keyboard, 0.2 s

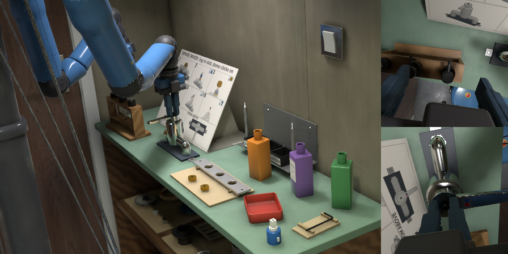R -128 656 1914, -1 100 0, -88 0 -48, 15. L -278 563 2099, 16 97 19, 47 10 -88, 94. Base. Camera 801, -4 35 94, 99 10 0

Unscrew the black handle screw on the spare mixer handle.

R> k1 e23
